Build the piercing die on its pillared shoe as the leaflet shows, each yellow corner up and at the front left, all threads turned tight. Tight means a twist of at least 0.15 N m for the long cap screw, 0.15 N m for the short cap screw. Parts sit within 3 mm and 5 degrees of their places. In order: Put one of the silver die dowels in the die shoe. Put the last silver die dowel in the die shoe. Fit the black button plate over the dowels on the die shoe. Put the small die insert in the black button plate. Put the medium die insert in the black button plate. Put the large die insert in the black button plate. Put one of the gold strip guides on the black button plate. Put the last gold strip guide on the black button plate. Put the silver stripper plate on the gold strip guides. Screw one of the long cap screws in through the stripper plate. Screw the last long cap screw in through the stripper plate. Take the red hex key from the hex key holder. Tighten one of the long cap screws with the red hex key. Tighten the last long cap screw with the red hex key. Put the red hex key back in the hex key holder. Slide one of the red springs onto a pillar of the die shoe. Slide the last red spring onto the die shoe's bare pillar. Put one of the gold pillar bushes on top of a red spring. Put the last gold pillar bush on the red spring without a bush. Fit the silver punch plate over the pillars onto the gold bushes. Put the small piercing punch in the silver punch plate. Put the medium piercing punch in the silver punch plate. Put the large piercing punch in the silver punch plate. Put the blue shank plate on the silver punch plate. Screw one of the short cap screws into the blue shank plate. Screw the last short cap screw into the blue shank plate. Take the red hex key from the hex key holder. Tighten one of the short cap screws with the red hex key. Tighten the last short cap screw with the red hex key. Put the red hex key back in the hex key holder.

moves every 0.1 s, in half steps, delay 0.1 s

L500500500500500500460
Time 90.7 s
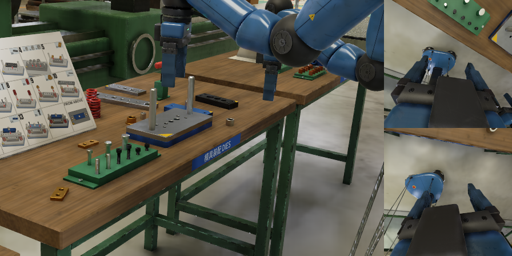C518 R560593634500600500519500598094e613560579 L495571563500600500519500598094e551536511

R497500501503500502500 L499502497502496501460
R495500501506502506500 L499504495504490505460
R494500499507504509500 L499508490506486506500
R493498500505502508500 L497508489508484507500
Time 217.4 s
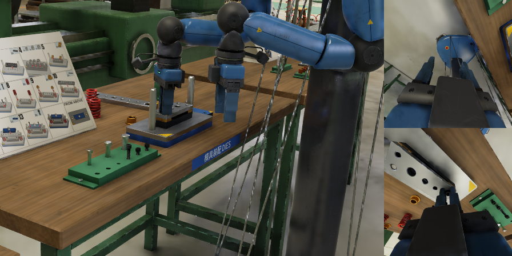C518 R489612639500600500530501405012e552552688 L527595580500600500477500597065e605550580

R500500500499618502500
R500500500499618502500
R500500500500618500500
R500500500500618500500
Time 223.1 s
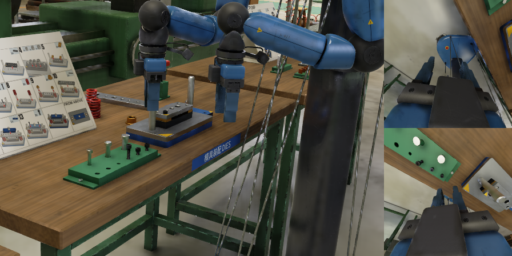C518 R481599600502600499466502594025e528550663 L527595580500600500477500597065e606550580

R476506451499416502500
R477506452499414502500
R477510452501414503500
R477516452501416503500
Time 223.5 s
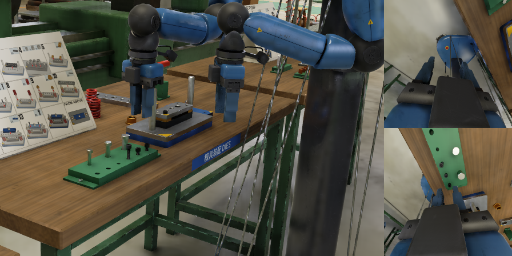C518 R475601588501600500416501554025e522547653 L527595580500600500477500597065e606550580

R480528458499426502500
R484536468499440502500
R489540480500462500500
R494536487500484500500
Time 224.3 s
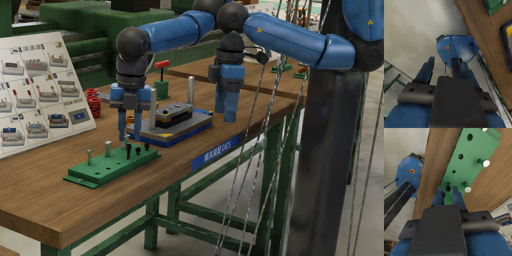C518 R470613578500600501400500493025e515540642 L527595580500600500477500597065e606550580

hold
R500510500498502499500
R499518502
R499520502
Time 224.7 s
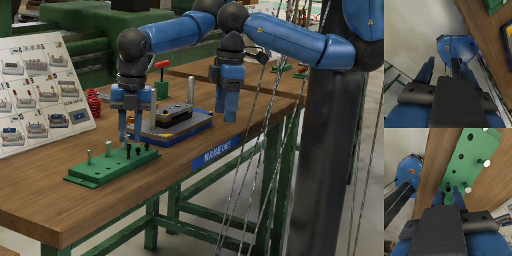C518 R470614578500600500400500493025e515540642 L527595580500600500477500597065e606550580

R500520500
R502512501
R500504500
hold
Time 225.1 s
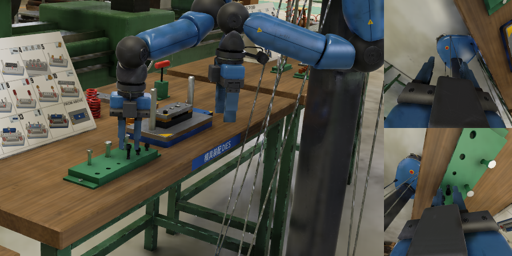C518 R470618578500600500400500493025e515540641 L527595580500600500477500597065e606550580

R500498500500500500475
hold
hold
hold
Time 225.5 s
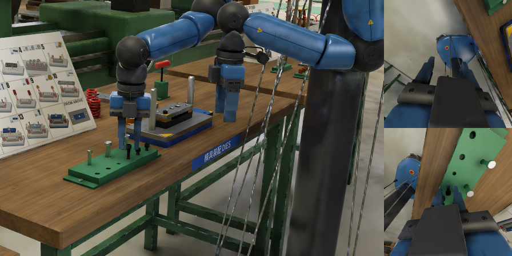C518 R470618578500600500400500493025e515540641 L527595580500600500477500597065e606550580

hold
hold
hold
hold
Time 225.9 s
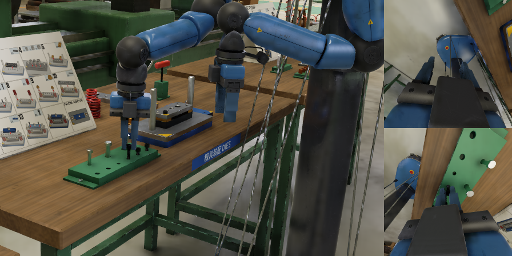C518 R470618578500600500400500493012e515540641 L527595580500600500477500597065e606550580

R500474500
R501448503
R506438510500496500500
R510442522500490500500
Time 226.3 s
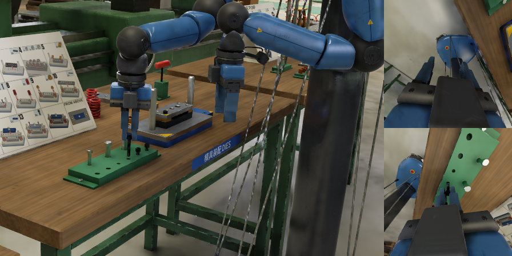C518 R470611578500600500400500493012e516541643 L527595580500600500477500597065e606550580

R519450543500478500500
R527460565501464498500
R536470584501452498500
R544474595500444500500
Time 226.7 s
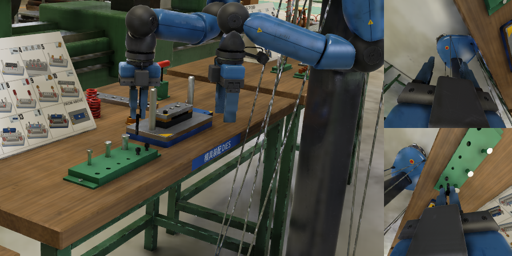C518 R475600589500600499404500472012e521546652 L527595580500600500477500597065e606550580

R546478604500440500500
R545480608503438499500
R547482609503438499500
R547482609500438500500
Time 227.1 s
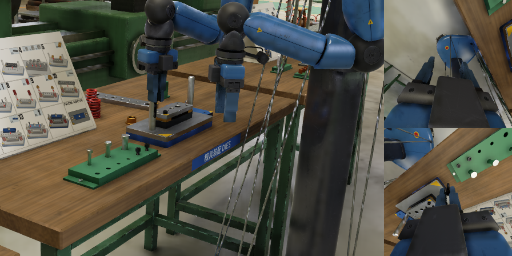C518 R485595612500600499426500433012e533552670 L527595580500600500477500597065e605550580

R544484610500438500500
R543486611502438501500
R542488610502438501500
R540492609502440501500
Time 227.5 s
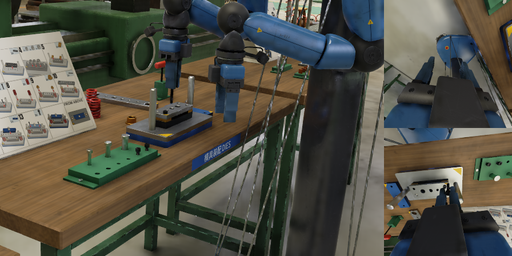C518 R494592636500600499464499407012e549553687 L527595580500600500477500597065e606550580

R539498604502444501500
R534504596502448501500
R528516579502456501500
R521526559502466501500
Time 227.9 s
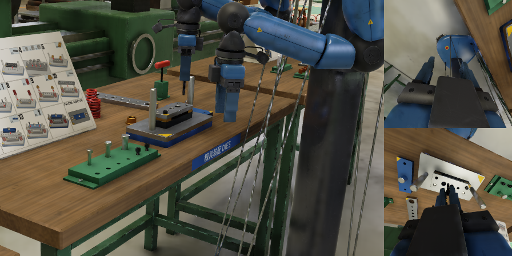C518 R502592658500600499504499400012e569548696 L527595580500600500477500597065e606550580

R513532538502480501500
R506532522502492501500
R502524508
R501512503
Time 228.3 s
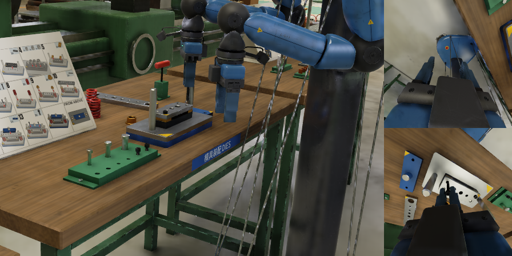C518 R504598665500600500517500401012e578544695 L527595580500600500477500597065e606550580

R500506500
hold
R500500500
hold
hold
